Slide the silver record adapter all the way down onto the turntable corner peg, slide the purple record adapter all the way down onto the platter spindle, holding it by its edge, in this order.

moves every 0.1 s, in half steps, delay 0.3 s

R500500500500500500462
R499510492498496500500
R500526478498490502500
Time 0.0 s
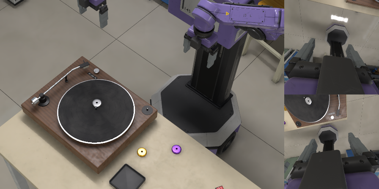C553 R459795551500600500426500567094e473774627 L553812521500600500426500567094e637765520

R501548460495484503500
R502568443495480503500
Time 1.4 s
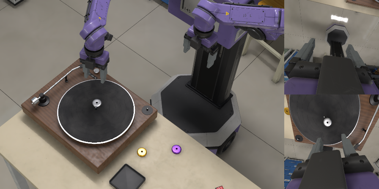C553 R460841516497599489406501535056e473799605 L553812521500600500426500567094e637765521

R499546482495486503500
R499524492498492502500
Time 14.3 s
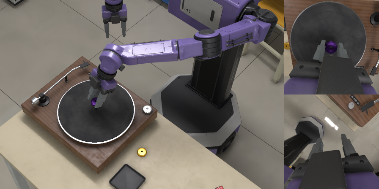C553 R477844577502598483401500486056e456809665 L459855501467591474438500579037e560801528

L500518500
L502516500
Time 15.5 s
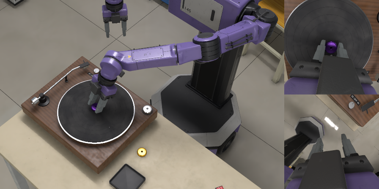C553 R477843577502598483401500486056e456809665 L458863501466590474438500579037e560805527

L500500500498500500519
hold
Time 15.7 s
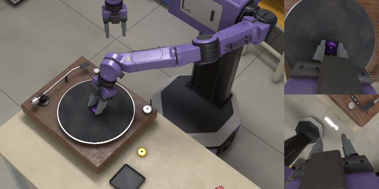C553 R477844577502598483401500486056e456809665 L458865501467591474438500579037e559806527

L500500500
R500500500
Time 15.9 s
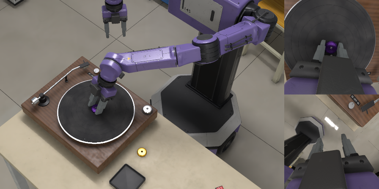C553 R477844577502598483401500486056e456809665 L458865501466591474438500579037e559806527

L500496500
L500480500
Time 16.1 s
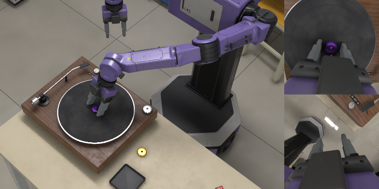C553 R477844577502598483401500486056e456809665 L458866501467590474438500579056e559806527

L502458500
L508432503
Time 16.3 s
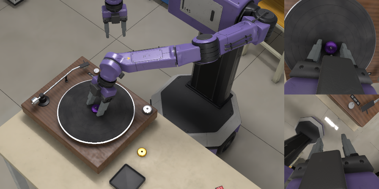C553 R477844577502598483401500486056e456809665 L458866501467590474438500579056e559806527

L517412507
L532400514
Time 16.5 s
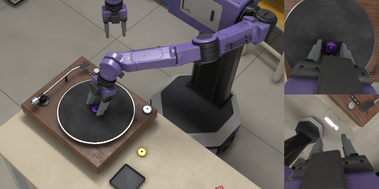C553 R477844577502598483401500486056e456809665 L458864501467590474438500579056e559806527

L547400519e550430470
L557412523
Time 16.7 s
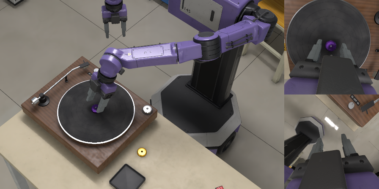C553 R477844577502598483401500486056e456809665 L459858501466590473438500579056e560803527

L557430523
L540458515
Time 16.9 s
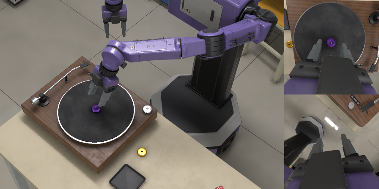C553 R477844577502598483401500486056e456809665 L462849502466590473438500579056e563797526

L519482509502500498500
L506496503
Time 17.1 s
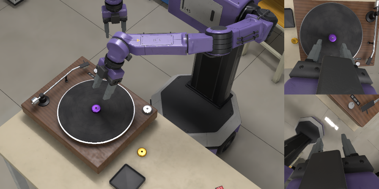C553 R477844577502598483401500486056e456809665 L467841504466590473438500579056e568791523

hold
hold
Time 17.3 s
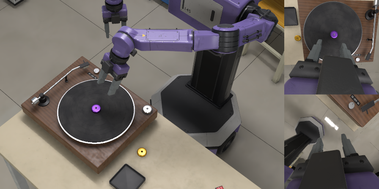C553 R477844577502598483401500486056e456809665 L470838506466590473438500579056e572787521

hold
hold
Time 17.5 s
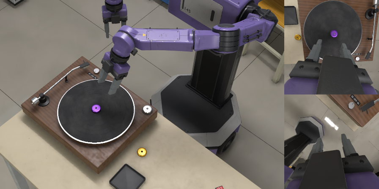C553 R477844577502598483401500486056e456809665 L470838506467591474438500579056e573786521

hold
hold
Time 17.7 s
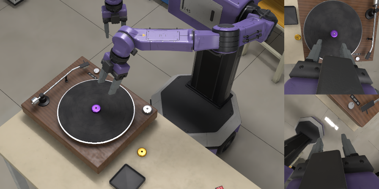C553 R477844577502598483401500486056e456809665 L470837506467591474438500579056e573786521

hold
L500500500
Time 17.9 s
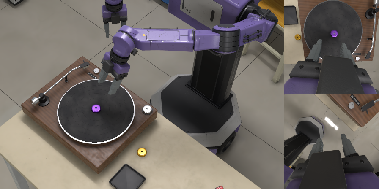C553 R477844577502598483401500486056e456809665 L471837506467591474438500579056e573786521

hold
hold
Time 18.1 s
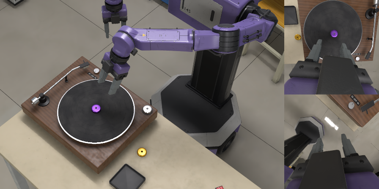C553 R477844577502598483401500486056e456809665 L470838506467591474438500579056e573786521

hold
hold
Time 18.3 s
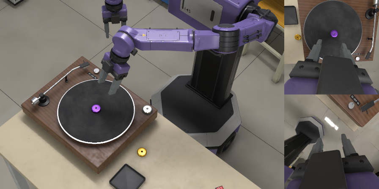C553 R477844577502598483401500486056e456809665 L470838506467591474438500579056e573786521

hold
hold
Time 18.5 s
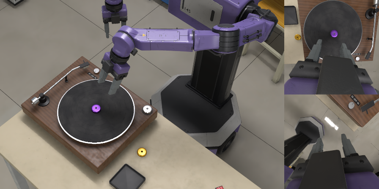C553 R477844577502598483401500486056e456809665 L470838506467591474438500579056e573786521

done
